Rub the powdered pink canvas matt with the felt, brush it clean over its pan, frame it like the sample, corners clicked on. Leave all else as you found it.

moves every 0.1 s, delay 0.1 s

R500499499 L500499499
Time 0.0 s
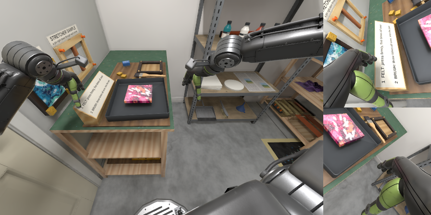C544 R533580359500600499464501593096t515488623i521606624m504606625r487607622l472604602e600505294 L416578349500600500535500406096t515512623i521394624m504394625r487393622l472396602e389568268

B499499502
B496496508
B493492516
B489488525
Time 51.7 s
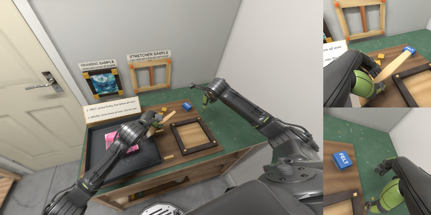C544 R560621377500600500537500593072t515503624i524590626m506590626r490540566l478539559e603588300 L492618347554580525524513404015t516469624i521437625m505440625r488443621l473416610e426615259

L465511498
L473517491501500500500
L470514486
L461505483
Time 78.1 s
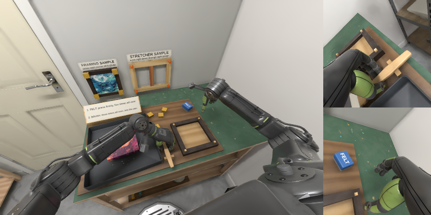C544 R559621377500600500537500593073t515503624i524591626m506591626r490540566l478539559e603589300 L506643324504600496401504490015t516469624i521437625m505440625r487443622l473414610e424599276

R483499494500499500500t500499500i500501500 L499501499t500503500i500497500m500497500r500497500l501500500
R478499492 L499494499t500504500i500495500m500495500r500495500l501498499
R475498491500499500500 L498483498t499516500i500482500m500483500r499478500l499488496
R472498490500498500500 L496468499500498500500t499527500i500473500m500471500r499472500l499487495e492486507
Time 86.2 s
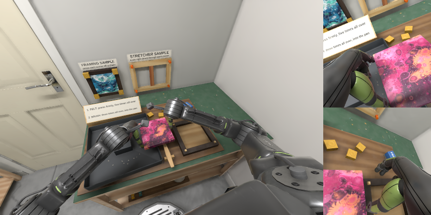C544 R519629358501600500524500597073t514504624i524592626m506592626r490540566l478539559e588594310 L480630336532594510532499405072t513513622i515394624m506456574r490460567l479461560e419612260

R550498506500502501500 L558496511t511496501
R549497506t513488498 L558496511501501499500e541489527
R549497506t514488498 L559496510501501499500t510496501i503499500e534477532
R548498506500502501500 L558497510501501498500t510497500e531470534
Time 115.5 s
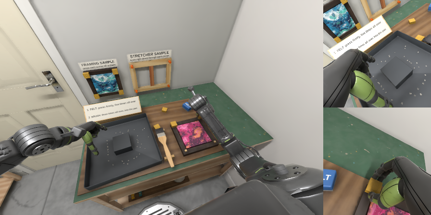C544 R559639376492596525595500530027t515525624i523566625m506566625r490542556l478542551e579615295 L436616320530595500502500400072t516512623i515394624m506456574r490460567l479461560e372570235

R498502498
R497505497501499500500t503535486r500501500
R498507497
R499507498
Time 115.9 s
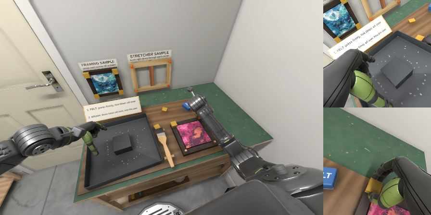C544 R558640376492596526595500531027t515525624i523566625m506567625r490543556l478542551e579616293 L436616320530595500502500400072t516512623i515394624m506456574r490460567l479461560e372570235

R500510499
R500512499
R500513499
R500517499
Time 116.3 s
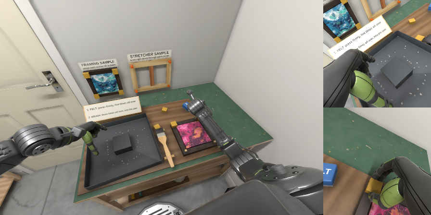C544 R558644376492596527595499531026t515525624i523566625m506566625r490543556l478542551e578617293 L436616320530595500502500400072t516512623i515394624m506456574r490460567l479461560e373570236

R500519499
R500521499
hold
R500518499
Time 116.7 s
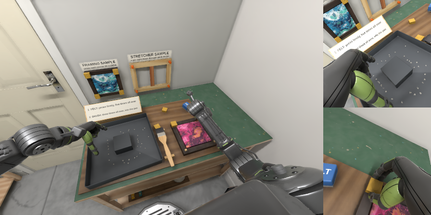C544 R559645378492595528595499531026t515524624i524566625m506566624r490543556l478542551e578617293 L436616320530595501502500400072t516512623i515394624m506456574r490460567l479461560e373570237

R500510499
R499501499
R499497499
R499495499
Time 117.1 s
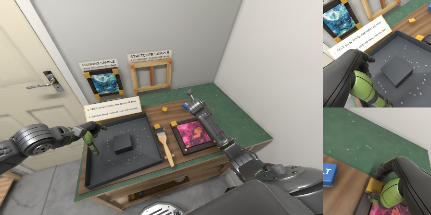C544 R558644376492596526595500531027t515524624i523566625m506566624r490543556l478542551e578617292 L436616320530595500502500400072t516512623i515394624m506456574r490460567l479461560e373570236

hold
R500495498
hold
hold
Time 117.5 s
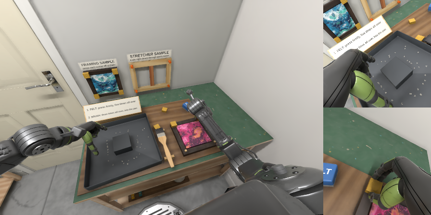C544 R558643376492596526595500531027t514524624i523566625m506566625r490543556l478542551e578617292 L436616320530595500502500400072t516512623i515394624m506456574r490460567l479461560e372569235

R500498499
Rt503527492i498486496m499487495
R500500499t501510498i499495499m500495499
R500501499t500499500i500501500m500501500e502498501
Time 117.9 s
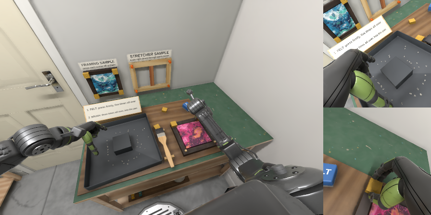C544 R558644376492596526595500531028t514524624i523566626m506567625r490543556l478542551e578617292 L436616319530595500502500400072t516512623i515394624m506456574r490460567l479461560e372569235

R500501498t500497500i500503500m500503500
R500499498t500496500i500505500m500505500
R500492499t500486500i500516500m500516500r500498503l501498502
R498484500500499500500t501488500i500514500m500514500r500498506l500499503
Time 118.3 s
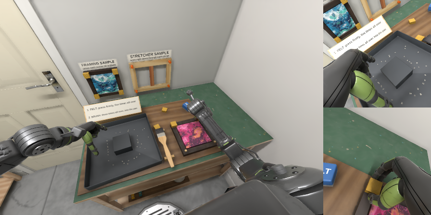C544 R558644376492596526595500531035t514520624i523570626m506571625r490543556l478542551e578616293 L436616320530595500502500400072t516512623i515394624m506456574r490460567l479461560e372570235

R490479504499495499500t501492500i500509500m500509500r500499505l501498506
R482479507498490498500t500499500r500500503l500499504
R474487511497486498500t500501500r500500502
R469495513496484497500r500500502l500500502
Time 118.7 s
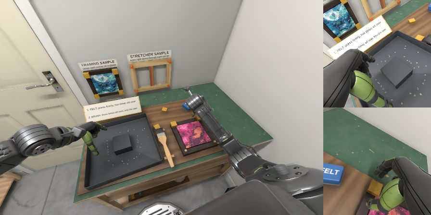C544 R552636378491597523591499541057t515510624i523582626m506582625r490541562l478540556e576614298 L436616320530595500502500400072t516512623i515394624m506456574r490460567l479461560e372570235

R468498513497484497500r500500502
R468499513497483497500r500500502
R468499513497483497500r500500502l501500502
R467499514497483497500
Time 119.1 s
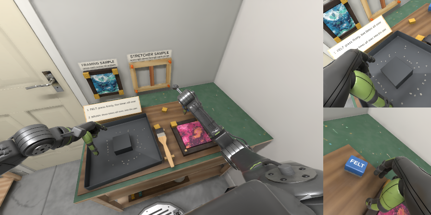C544 R538636384492598515578497563056t515511624i523582626m506582625r490541564l478540558e569611305 L436616320530595500502500400072t516512623i515394624m506456574r490460567l479461560e372570235

R468499514497483497500r500499501
R468499513497483497500r500499501e485489516
R468499513497484497500
R468498513497484497500
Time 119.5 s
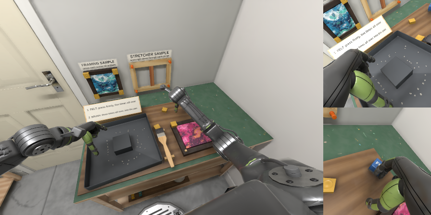C544 R524636390494599508559497581056t515511624i523582626m506582625r490540566l479539560e562607311 L436616319530595500502500400072t516512623i515394624m506456574r490460567l479461560e373570235

R467499513497483497500
R468499513497483497500
R470501512497485498500
R474504510498487498500
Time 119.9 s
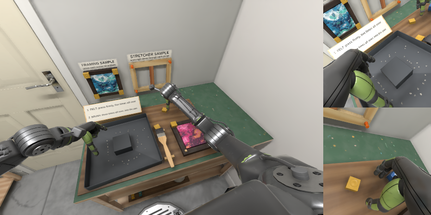C544 R509636396498600502537499593056t515511624i523582626m506582625r490540566l479539560e553602317 L436616319530595500502500400072t516512623i515394624m506456574r490460567l479461560e373570235

R484509506499491498500
R494511502
R500507500500499501500
R501502499
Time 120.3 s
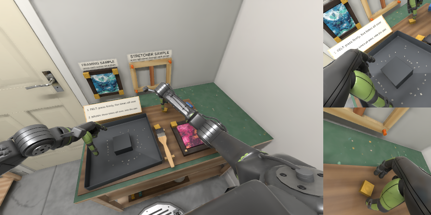C544 R503640398501600500527500596056t515511624i523582626m506582625r490540566l479539560e549601317 L436616319530595500502500400072t516512623i515394624m506456574r490460567l479461560e373570235

hold
hold
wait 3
R502499499
hold
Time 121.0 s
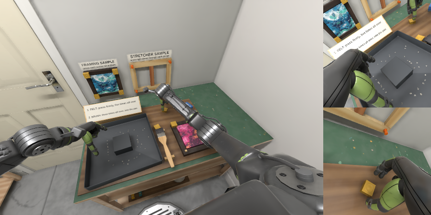C544 R503640398500600500526500596056t515511624i523582626m506582625r490540566l479539560e549601317 L436616319530595500502500400072t516512623i515394624m506456574r490460567l479461560e373570235

hold
hold
R501504500t500505500i500496500m500495500
R502510500
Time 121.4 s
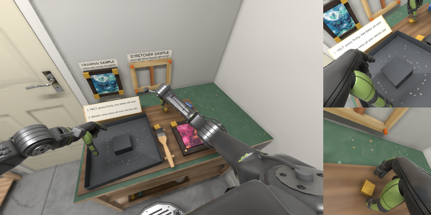C544 R504641399500600500526500596055t515512624i523582626m506581625r490540566l479539560e549601317 L436616319530595500502500400072t516512623i515394624m506456574r490460567l479461560e373570235

R502514500500501500500t500505500i500495500m500495500
R501516500t500504500i500495500m500495500
R501514500t500504500i500494500m500495500
R501510499t500504500i500494499m500495500
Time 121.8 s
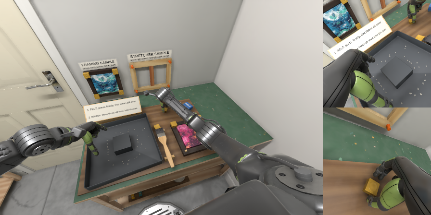C544 R504648399500600500527500596041t515518624i523574626m506574625r490540566l479539560e548603316 L436616319530595500502500400072t516512623i515394624m506456574r490460567l479461560e373570235

R501504499t500504500i500494499m500495500
Rt500504500i500494500m500495500
R501499499t500504500m500495500
Rt500504500i500496500m500495500
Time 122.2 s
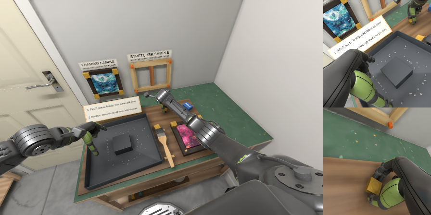C544 R504649399500600500527500596032t515522624i523568626m506569625r490540566l479539560e548603316 L436616319530595500502500400072t516512623i515394624m506456574r490460567l479461560e373570235

Rt500499500m500495500
Rt501512497i500493498m500495498r500500499l500500499
Rt502526492i499488496m499489495r500500497l500500497
Rt504538486i498483495m499485493
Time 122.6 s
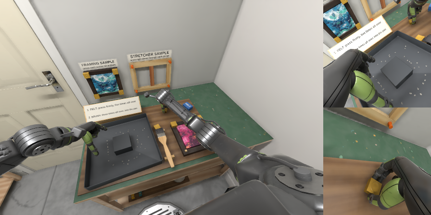C544 R504649399500600500527500596028t515523624i524566625m506566625r490540565l479540559e548603316 L436616319530595500502500400072t516512623i515394624m506456574r490460567l479461560e373570235

R500498499t503536487m499485493r500500497
R500491499i498482494m500483493r500500497l501501498
R501482499l501501498
R506471495500502500500r500500497l501501498
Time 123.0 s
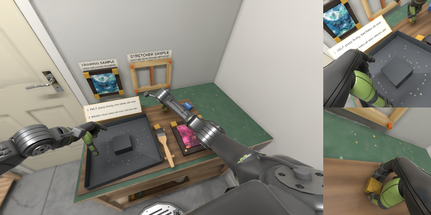C544 R504646399500600500527500596027t515524624i524565625m507566625r490540561l479540555e549603316 L436616319530595500502500400072t516512623i515394624m506456574r490460567l479461560e373570235

R512465489500505500500t504536486r500500497l500500498e514496504
R523474479500509500500
R533487470500513500500r500501497l500500498
R538496465500515500500
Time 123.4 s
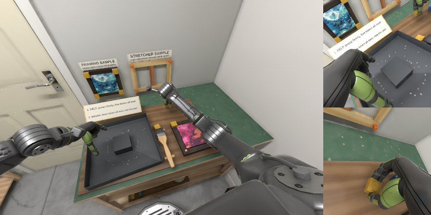C544 R515635388499600501542500591027t515524624i525565625m507566625r490540558l479540553e558604314 L436615319530595500502500400072t516512623i515394624m506456574r490460567l479461560e373569235

R540499464499516499500
R539500464499516499500t505536486r500501499l500501499
R538500464500516500500
R538500464500516500500
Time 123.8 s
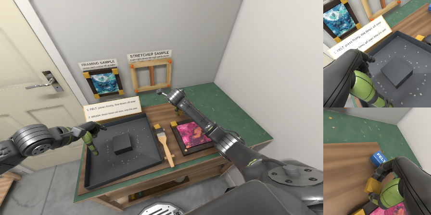C544 R530635375499600501560500580027t515524624i525565625m507566625r490541557l478541552e570611305 L436615319530595500502500400072t516512623i515394624m506456574r490460567l479461560e372569235

R537500465499515499500t506536486r499501499l500501499e524506481
R529500473499512499500e519503486
R520500482499508500500e515499492
R512498488500506500500e526481506
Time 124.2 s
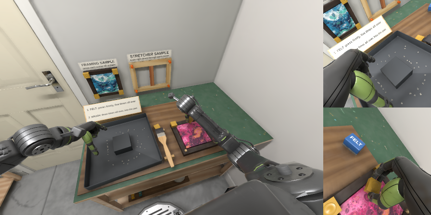C544 R542635364499600501573500568027t516524624i525565625m507566625r490542556l478542551e579612299 L436615320530595500502500400072t516512623i515394624m506456574r490460567l479461560e372569235

R513497487500506499500e542458518
R518499485499507499500e537463512
R526500477499510500500e535467502
R532499469500514501500e538464496
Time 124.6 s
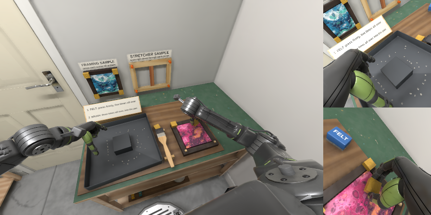C544 R550636356500600500580500559027t516524624i525565625m507566625r490542556l478542551e595597302 L436616319530595500502500400072t516512623i515394624m506456574r490460567l479461560e372570235

R537498465500516500500e538464490
R537499464500515500500e533468486
R535500466500514500500e529473483
R533501469499514500500
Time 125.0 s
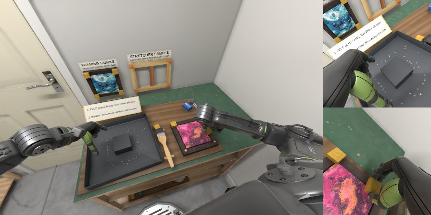C544 R566636342500600501592500540027t516524624i525565625m507566625r490542556l478542551e610582297 L435616320530595500502500400072t516512623i515394624m506456574r490460567l479461560e372570235

R522505480499510500500
R510510490
R503508497500501500500
R501502499
